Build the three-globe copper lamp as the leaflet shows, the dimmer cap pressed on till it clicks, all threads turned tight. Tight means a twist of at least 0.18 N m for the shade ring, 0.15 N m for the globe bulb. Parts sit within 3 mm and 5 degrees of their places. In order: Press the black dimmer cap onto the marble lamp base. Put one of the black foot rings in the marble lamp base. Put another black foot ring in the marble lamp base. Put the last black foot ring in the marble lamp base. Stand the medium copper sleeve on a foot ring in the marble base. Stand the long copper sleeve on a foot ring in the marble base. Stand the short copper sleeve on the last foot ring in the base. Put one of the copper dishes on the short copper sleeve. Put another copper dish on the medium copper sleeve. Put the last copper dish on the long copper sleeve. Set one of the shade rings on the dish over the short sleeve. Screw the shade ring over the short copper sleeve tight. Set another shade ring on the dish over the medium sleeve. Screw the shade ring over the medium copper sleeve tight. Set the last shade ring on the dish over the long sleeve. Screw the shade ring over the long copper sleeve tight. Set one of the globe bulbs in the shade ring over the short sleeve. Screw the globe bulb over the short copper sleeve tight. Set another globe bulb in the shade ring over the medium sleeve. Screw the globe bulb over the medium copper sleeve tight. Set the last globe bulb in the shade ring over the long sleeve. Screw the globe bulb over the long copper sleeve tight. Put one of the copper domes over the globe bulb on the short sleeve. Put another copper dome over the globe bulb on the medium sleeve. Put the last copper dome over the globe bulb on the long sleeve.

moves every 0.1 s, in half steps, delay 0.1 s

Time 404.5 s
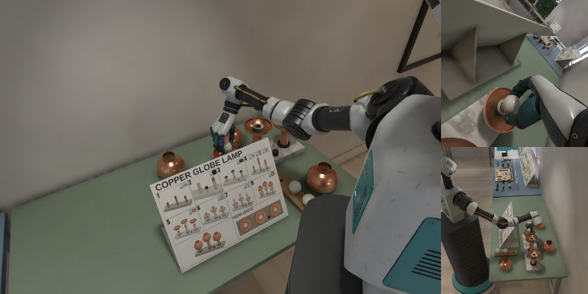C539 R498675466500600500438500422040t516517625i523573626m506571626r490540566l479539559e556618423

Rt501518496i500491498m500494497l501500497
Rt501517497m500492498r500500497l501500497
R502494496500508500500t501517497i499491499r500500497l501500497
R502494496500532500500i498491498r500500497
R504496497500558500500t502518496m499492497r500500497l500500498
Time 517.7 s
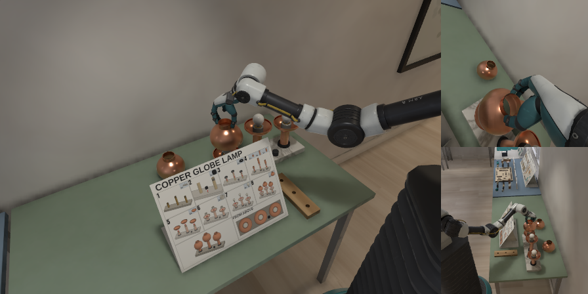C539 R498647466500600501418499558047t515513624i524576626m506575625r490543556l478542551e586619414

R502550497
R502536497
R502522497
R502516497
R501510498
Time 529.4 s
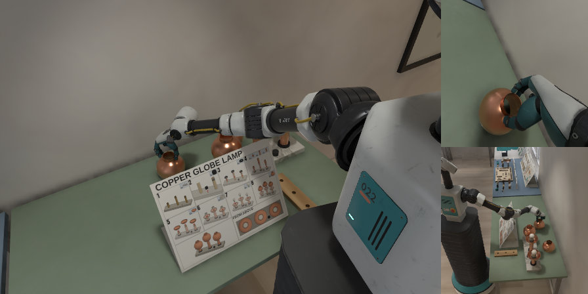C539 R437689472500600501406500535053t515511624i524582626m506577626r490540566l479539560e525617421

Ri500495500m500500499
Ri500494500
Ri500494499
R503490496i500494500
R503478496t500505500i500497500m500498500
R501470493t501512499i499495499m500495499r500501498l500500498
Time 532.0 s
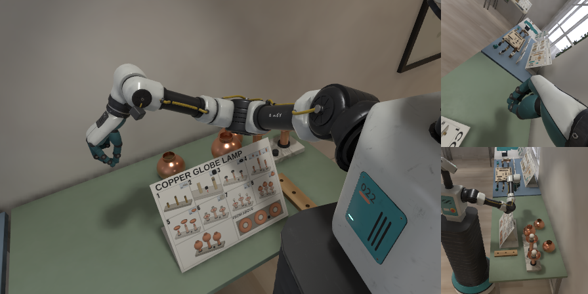C539 R422621390500600501413500450000t515541624i524550625m506550625r490540566l479539559e511611416

R508458455500490500500t500502499i499498499m500499499r500500497
R507476474500494500500t500502499r500500497l500500498
R505488488r500501498
Rl500501499
Rm500498500r500501499
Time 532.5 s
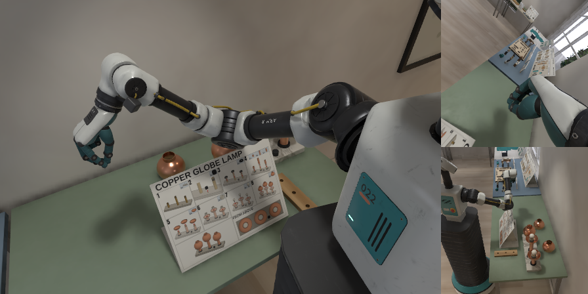C539 R423612380500600501417500443000t515541624i524550625m506550625r490540561l479539555e503613408

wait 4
R502498499
hold
hold
hold
R502506508500504500500t501500500i500502501m500502500r500500501
R504518520500510500500t500485502i503517503m500515502r500500502l500500502
R504538543500518500500t500469502i502532502m501533502r500499505l500500503
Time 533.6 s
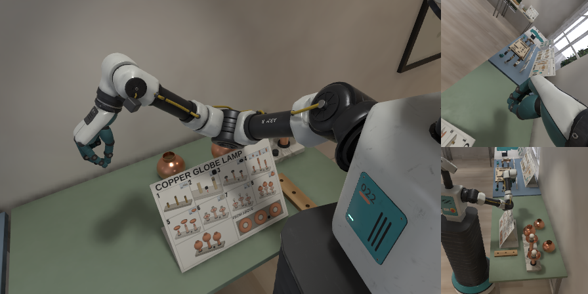C539 R423613380500600501417501444000t515541624i524551625m506550625r490541560l479540555e503613409

R507556564500526500500t500466500i502534500m500533500r500499505
R507576587500532500500i498518498m500523498r500499503l500500502
R505584599498534501500i498510498m499511498
R502588607498534501500l500499501
R500588611501532502500
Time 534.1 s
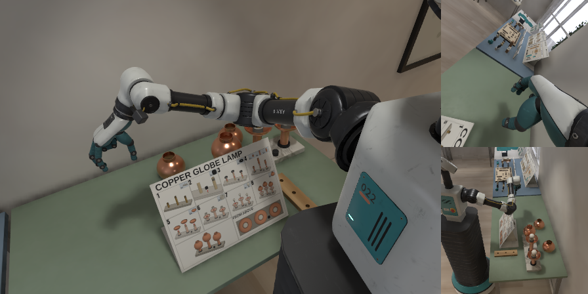C539 R424628397501600500407501463066t515505625i524586626m506588626r490540566l478540558e519606425

R500586613501530502500
R503584614501528502500l501500501
R509582615500528500500
R517580615500530500500
R525578613501532502500
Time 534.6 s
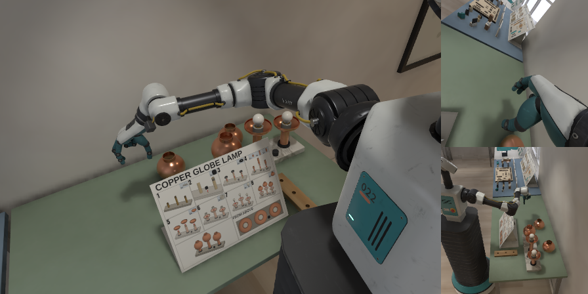C539 R424650426500600500401500488070t515504624i524589626m506590625r490540566l479539559e529597432

R532578617503534501500
R535576615502536499500
R538576611500536500500
R539570604500536500500
R536564594503532501500
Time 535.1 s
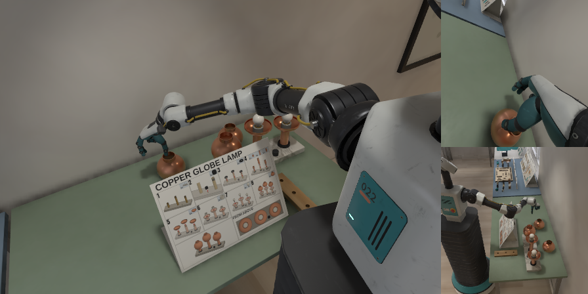C539 R432670455500600499401500517070t515504624i524589626m506590625r490540566l479539560e532604431

R530548570503526501500
R521534545502518499500
R511524521
R505520504
R502512495
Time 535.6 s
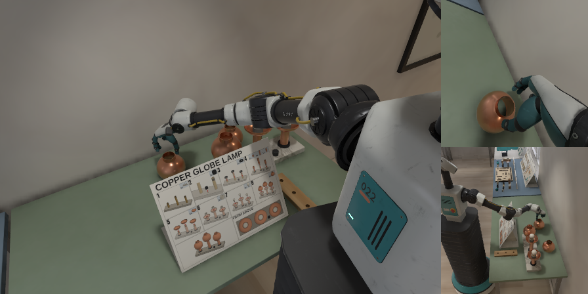C539 R438682472500600499407500536070t515504624i524589626m506590625r490540566l479539560e529612426

R502500495501500502500
hold
hold
hold
hold
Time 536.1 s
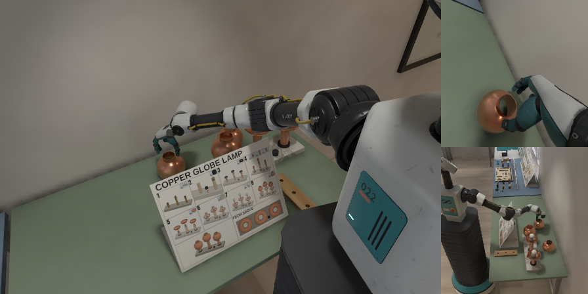C539 R438684472500600500407500536070t515504624i524589626m506590625r490540566l479539560e529613425

hold
R500494496
hold
R502494495
hold
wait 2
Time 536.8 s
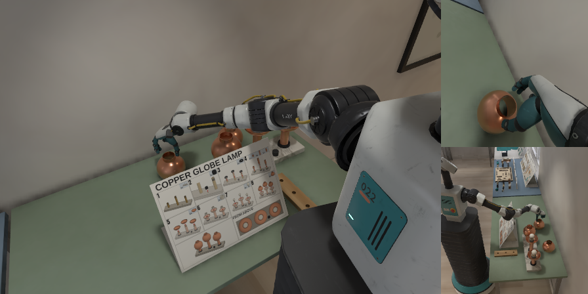C539 R438684471500600500407500535070t515504624i524589626m506590625r490540566l479539560e529613425

R502506495502500499500
R499516494
R501524493
R503522496t500505500i500497500m500495500
R503514496
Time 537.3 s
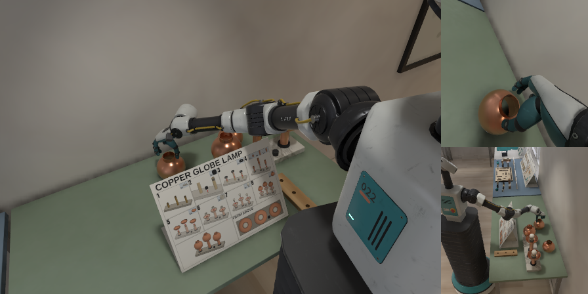C539 R437687471500600500406500535070t515504624i524589626m506590625r490540566l479539560e527616423

R501504497i500497500m500495500
R503498496t499504500i500497500m500495500
Rt499504500i500496500m500495500
Rt500504500m500495500
Rt500504500i500496500m500495500
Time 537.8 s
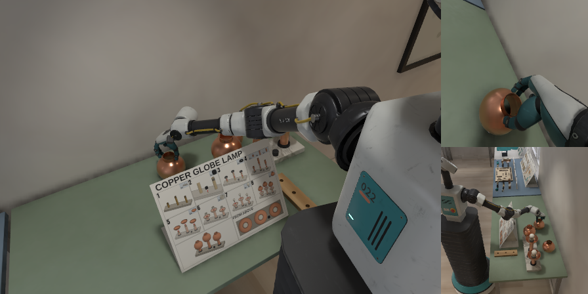C539 R437689471500600500406500535056t515511624i524583626m506581625r490540566l479539560e525617421

Rt500499500i500495500m500495500
Ri500495500m500495500
Ri500494500m501500500
Ri500494500
Ri500494500
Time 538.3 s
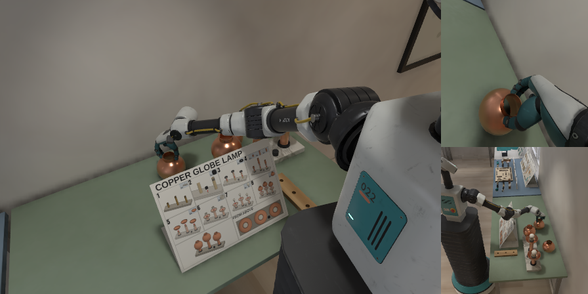C539 R437689471500600500406500535051t515510625i524576626m506577626r490540566l479539560e525617421

Rt500505500i499497499m500496499
Rt501513499i499495499m499493499r500501498l500500498
R504496495t501519498i499493498m499491498r500500497
R504496495t502519498i499492498l500500497
Rt502519497i499490498m500491497r500500497
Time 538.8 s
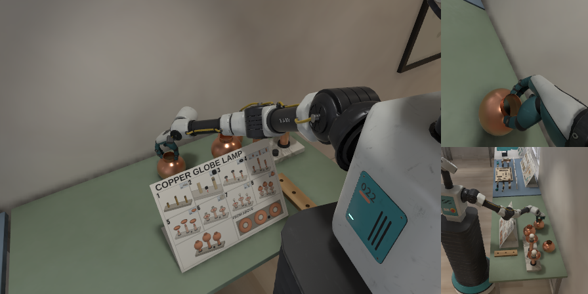C539 R437689471500600500406500535048t514512624i524575625m506575625r490540564l479540558e525617421

Ri499489498r500500497l501500498
Rr500500497l501501498
Rt501519498m500491498r500500497l500501498
R503490496
R503478496r500501497l500500498
R501470493
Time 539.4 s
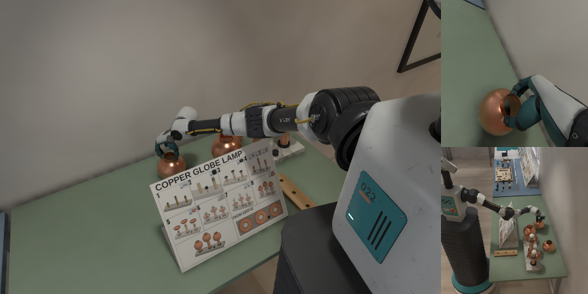C539 R438689471500600500407500535047t515512624i524574625m506575625r491540559l479541554e526617421

R498464488500496500500l500501498
R491458473500490500500
R480448454500484500500r499501499l500501499
R472436433500476500500
R466422414500470500500
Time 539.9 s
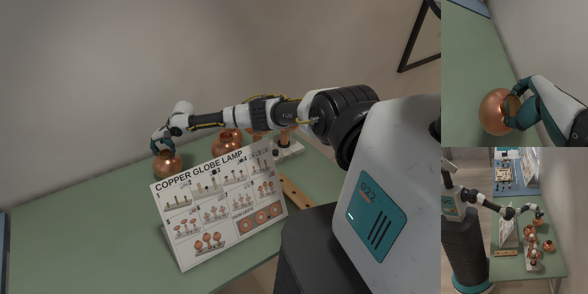C539 R435680465500600500404500528047t515512624i524574625m506574625r490541557l478542552e529613425

R462412402500466500500r500502499l500500499
R464408397500464500500
R467408395499464498500
R471406393499466498500
R476408393497470499500
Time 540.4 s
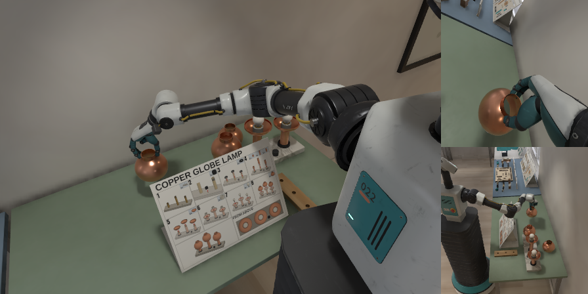C539 R426660442501600501400501500047t515512624i524574625m506574625r490543556l478542551e530603430

R479408391498470501500
R484410391498472501500
R486408392500472500500
R490408390500474500500
R494410390500474500500
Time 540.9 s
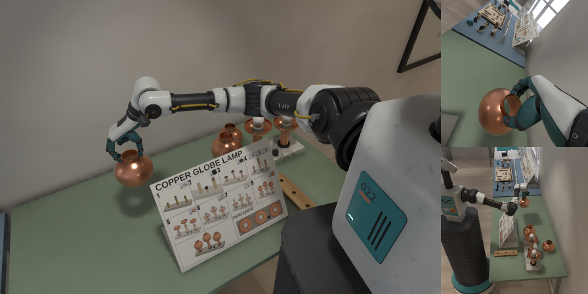C539 R421639416500600501403501476047t515512624i524574625m506574625r490543556l478542551e524602429

R498412388497476499500
R502410388497478499500
R505418398500482500500
R508426408500484500500
R508444430500488500500
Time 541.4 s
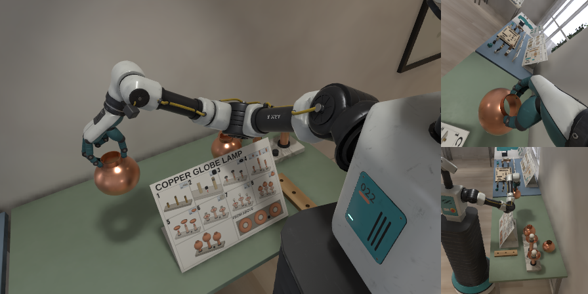C539 R421619390500600501409500458047t515512624i524574625m506574625r490543556l478542551e510612416

R508460451500492500500
R507476474
hold
hold
hold
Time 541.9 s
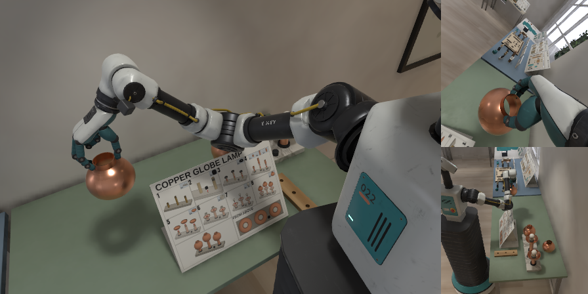C539 R422613381500600501411500454047t515512624i524574625m506574625r490543556l478542551e502615406

hold
hold
hold
R501496497
hold
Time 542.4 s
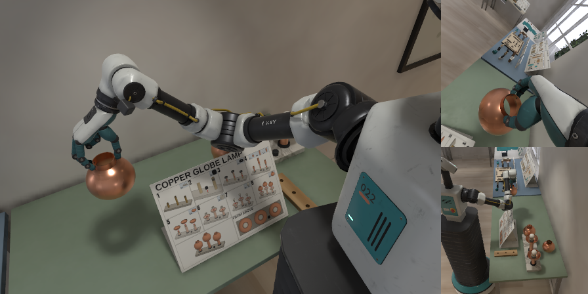C539 R422613381500600501411500454047t515512624i524574625m506574625r490543556l478542551e502615406

hold
hold
B498500500
B492498501
B484496503
B475495504
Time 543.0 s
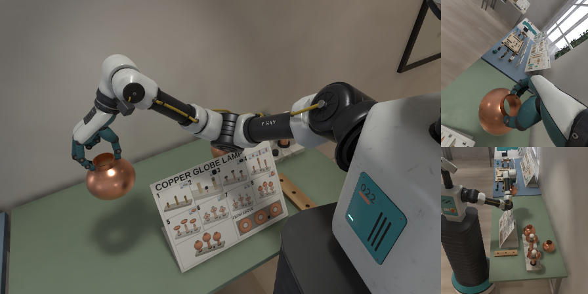C539 R422613381501600501411501454047t515512624i524574625m506574625r490543556l478542551e503615407

B466493505
B458491506
B452489507
B447488508
B442487509
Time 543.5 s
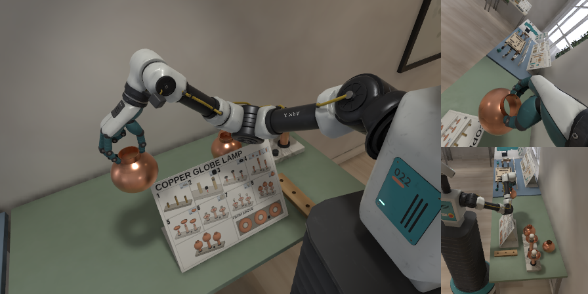C539 R439613387500600501412500452047t515512624i524574625m506574625r490543556l478542551e519614415

B438487510
B438487510
B437486509
B436486509
B438486510
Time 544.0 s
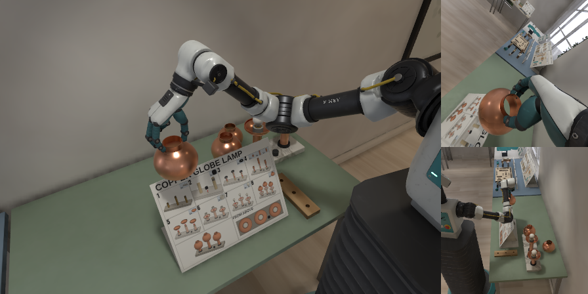C539 R466613397500600501414500449047t515512624i524574625m506574625r490543556l478542551e544615427

B442487509
B447488508
Rt500519497 B451490507
B459491506
B466493505
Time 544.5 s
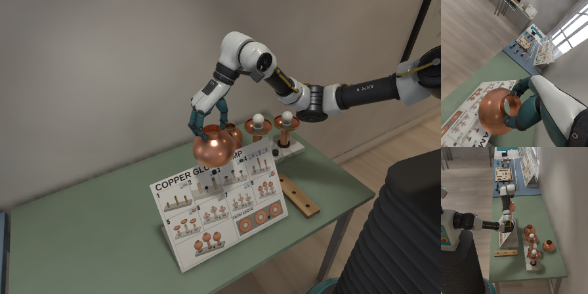C539 R491612408500600500415500447047t515512624i524574625m506574625r490543556l478542551e568615439

R496498495 B474494504
B482496503
B491498502
B495500501
B490499501
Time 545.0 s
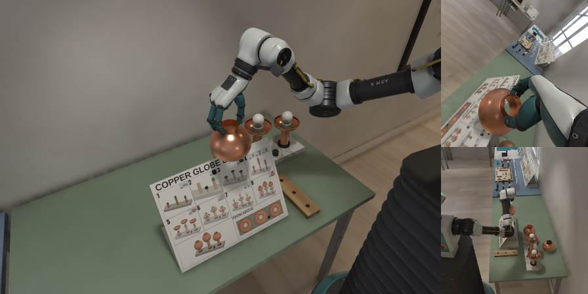C539 R501612413500600500416500445047t514512624i524574625m506575625r490543556l478542551e578615445

B479498503
B468496505
B458495506
B450494506
B443494507
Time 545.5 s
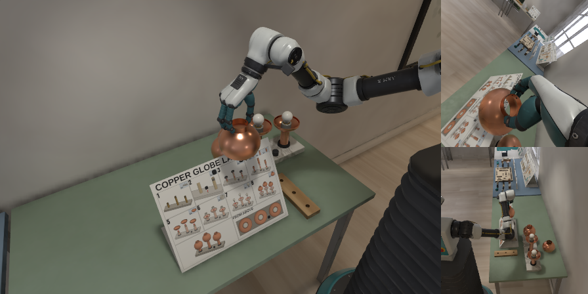C539 R510613416500600501417501444047t514512624i524574625m506575625r490543556l478542551e589614452

B438493509
B435492509
Rt502519498i498491499 B432492509
B430492510
B431492510
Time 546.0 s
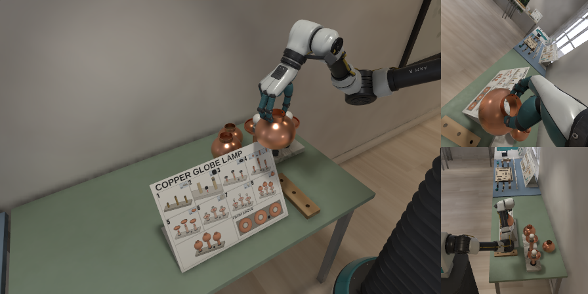C539 R539613426500600501419501442047t514512624i524574625m506575625r490543556l478542551e615615463

B433492509
B437492508
B442493508
B449494507
B458495506
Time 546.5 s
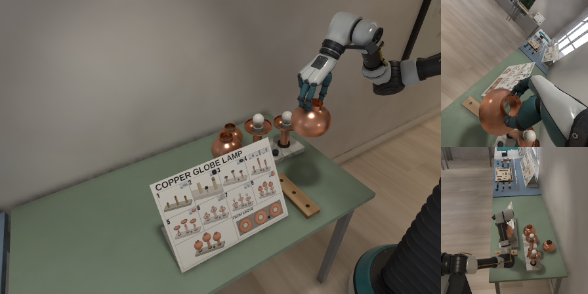C539 R568613438500600500421500439047t514512624i523575626m506575625r490543556l478542551e643615477

B465496505
B475497503
B486499502
B495499501
B500496501
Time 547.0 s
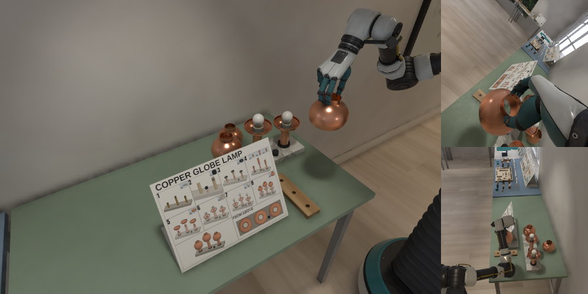C539 R582612445500600500422500438047t514512624i523575626m506575625r490543556l478542551e656615483

B501491501
B501485502
B501479503
B501474504
B501470504
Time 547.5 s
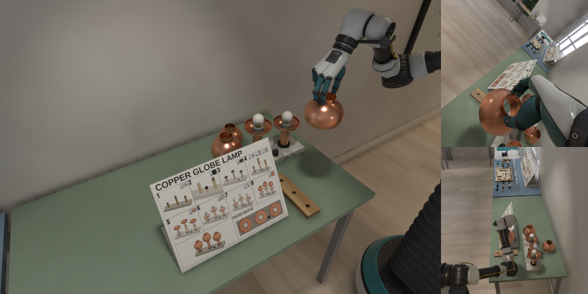C539 R578613448500600501422501437047t514512624i523575626m506575625r490543556l478542551e653615489

B501465505
B502461506
B502457506
B502454506
B502451507
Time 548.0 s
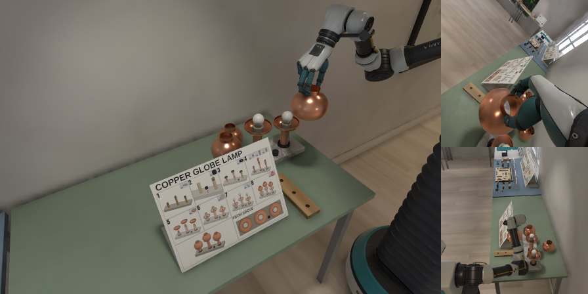C539 R569613462500600501423500436047t514512624i523575626m506575625r490543556l478542551e643615504

B502449508
B502447508
B502447507
B502447507
B502448508
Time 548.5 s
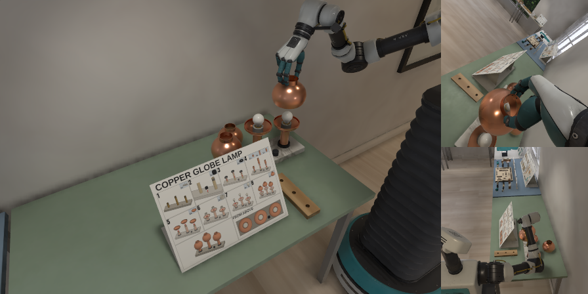C539 R555613482500600500425500434047t514512624i523575626m506575625r490543556l478542551e627615526

B502449508
B502450507
B502451507
B501454507
B501458506
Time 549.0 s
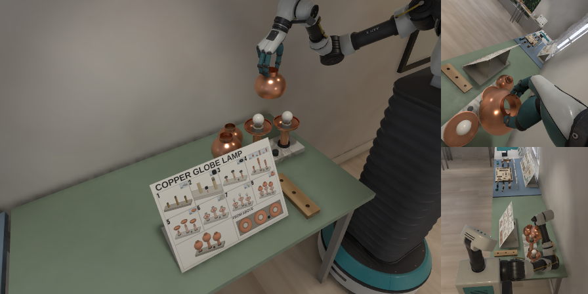C539 R541613501500600501427500432047t514512624i523575626m506575625r490543556l478542551e612615546

B501462505
B502466505
B501470504
B501475503
Rt500519497m500490497 B501481503
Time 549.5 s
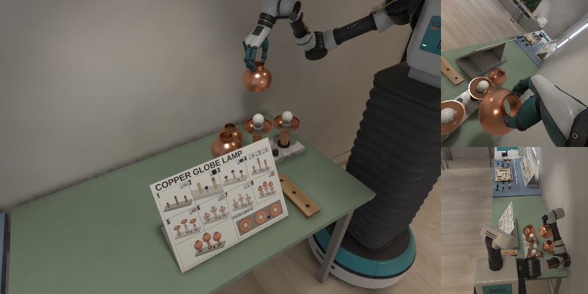C539 R530613514500600501428500431047t514512624i523575626m506575625r490543556l478542551e600615561

B501486502
B500492501
hold
hold
hold
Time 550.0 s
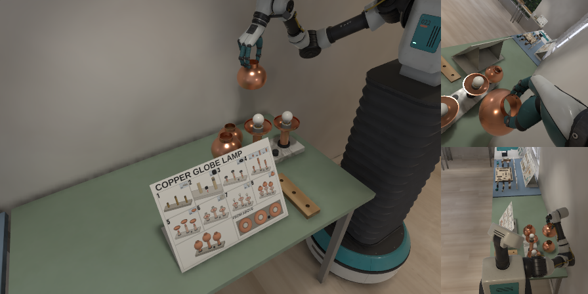C539 R526613519500600500428500430047t514512624i523574626m506575625r490543556l478542551e596615566

hold
hold
hold
hold
hold
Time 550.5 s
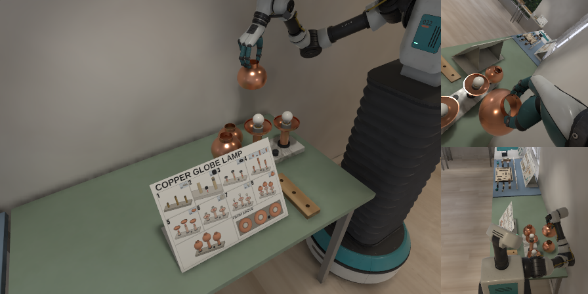C539 R526613519500600501428500430047t514512624i523574626m506575625r490543556l478542551e596615566

hold
R515500491500494500500
R530506484500486500500
R556518473500472500500
R578528461500458500500
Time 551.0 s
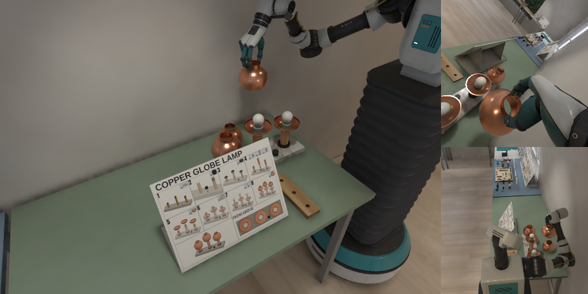C539 R529614517500600501431501427047t514512624i523574626m506575625r490543556l478542551e597615568

R603542450500442500500
R616552446498432500500
R616556448498432500500
R607554451498438498500
R580542461500452498500
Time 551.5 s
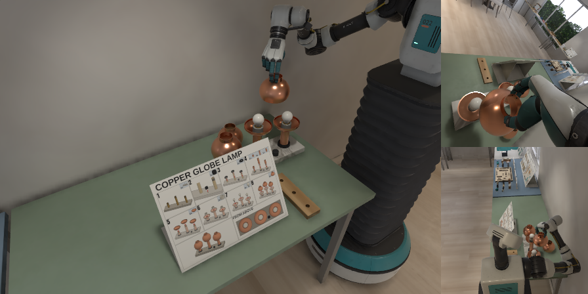C539 R552625507499600501471500404047t514512624i523574626m506575625r490543556l478542551e606618578

R556532471500466498500t502519497
R528524485
R511522494
hold
R502502498
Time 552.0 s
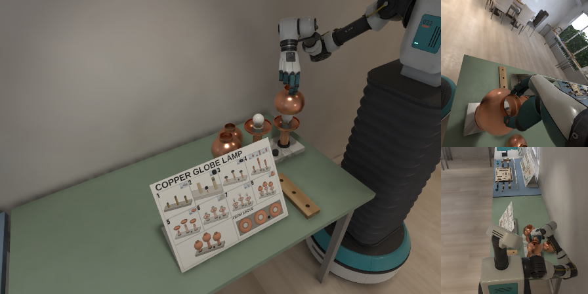C539 R564634501500600500496500400047t514512624i523574626m506575625r490543556l478542551e610625575

hold
R504496497
hold
hold
R502508498500498498500
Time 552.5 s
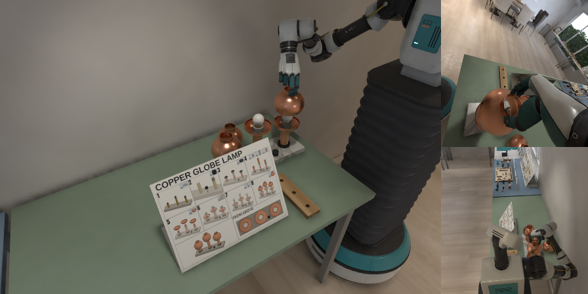C539 R564635501500600500496500400047t514512624i523574626m506574625r490543556l478542551e611625575

R500524498
R500546498
R500558498
R504554497
R504540497
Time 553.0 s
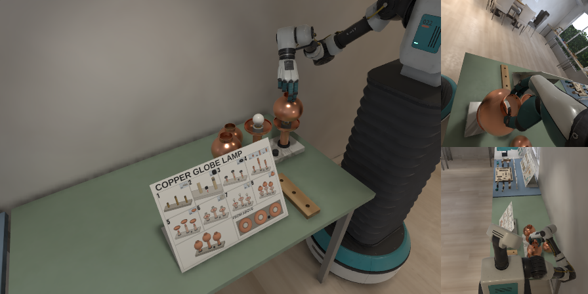C539 R564643501501600500497500400047t514512624i523574626m506574625r490543556l478542551e614629573

R502526498
R502518498
R502514498
R502510498
R502504498
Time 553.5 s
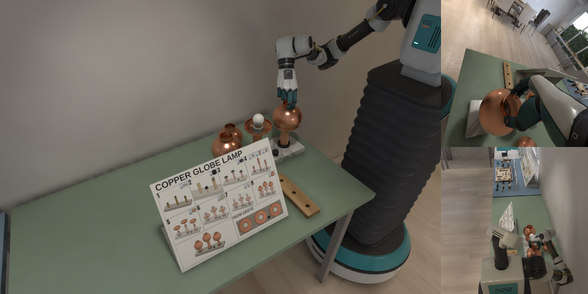C539 R564651501501600500497500400047t514512624i523574626m506574625r490543556l478542551e618633571

hold
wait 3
R500498500
hold
hold
hold
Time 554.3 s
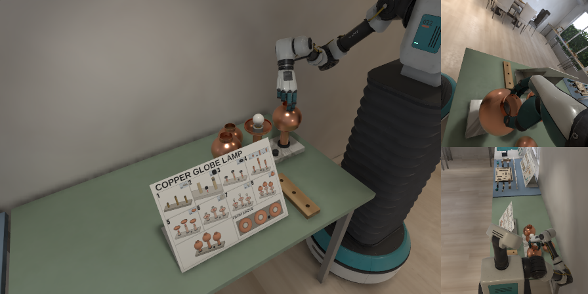C539 R564652501501600500497500400047t514512624i523575626m506574625r490543556l478542551e619634571

Rt500510499i500495499m500495499
Rt499500500i500499500m500499500
Rt500498500i500502500m500502500
Rt500496500i500504500m500504500
Rt501493500i500512500m500511500r500499502l500499501
Rt501495500i500510500r500496504l501497503
Rt501500500i500505500m500506500r500499505l501498505
Rt500503500m500501500r500499503
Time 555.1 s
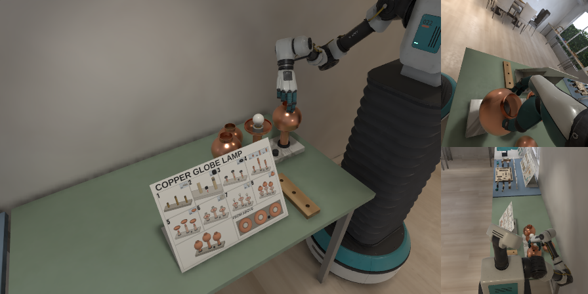C539 R564652502501600500496500400066t515505624i524586626m506585625r490540558l478539553e619634571

Rt500503500r500501505l500500502
Rl500501503
R502490498
R502478498r500500502l500500502
R500468498500502500500t500497500i500504499m500504500l500500501
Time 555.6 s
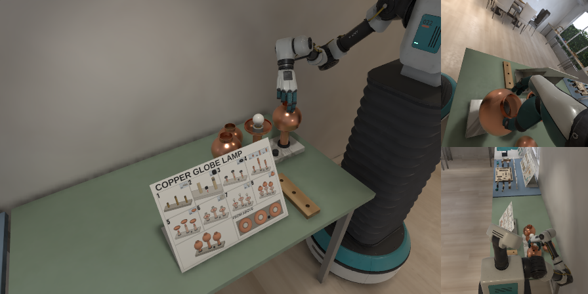C539 R564652501501600500496500400063t515508624i524585626m506586625r490541564l478540558e619633571

R498468498500504500500r500499501
R486474503500512500500t500497500i500503500r500499501l501500501
R467482506500524500500
R438490516502542500500
R413496523502560500500
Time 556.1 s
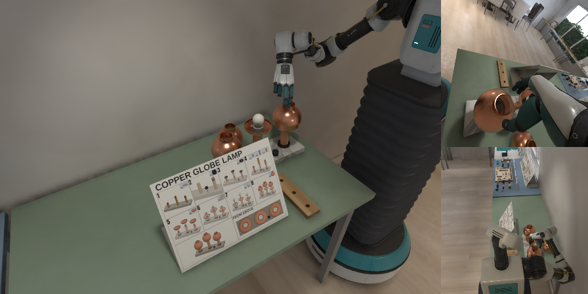C539 R559646503501600500485500401070t515505624i524589626m506589625r490540566l479540559e616630573

R394508530500570500500l500499500
R383524536500574502500
R383548538502570502500
R387568538502564502500
R394584534503558504500
